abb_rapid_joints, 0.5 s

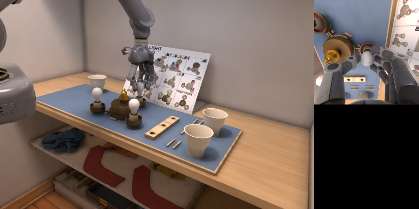R joints -21 42 -3 92 -11 55 -16, 628 193 122, 0 0 -100, 95 31 0, 36, tips 0 -28 175, 30 21 177, 0 31 179, -30 22 177. Torso joints 790. Base. Camera 77 -646 440, 57 73 -38, 80 -60 6
MoveAbsJ [-21.2,41.6,-3.4,91.6,-11.4,54.7,-15.8], vmax, fine, tool0;
g_MoveTo 36.2;
Set_thumb [0.0,-28.1,175.2];
Set_index [30.3,20.8,177.1];
Set_middle [0.0,31.5,179.2];
Set_ring [-30.3,22.2,177.0];
Set_torso [790.3];
Set_base [0.0,0.0,0.0];

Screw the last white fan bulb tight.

MoveAbsJ [-32.5,43.4,-19.1,91.2,2.6,56.4,39.3], vmax, fine, tool0;
g_MoveTo 21.6;
Set_thumb [0.0,-20.2,172.8];
Set_index [30.3,20.7,177.2];
Set_middle [0.0,20.5,176.9];
Set_ring [-30.3,22.1,177.1];
Set_base [0.1,0.0,0.0];
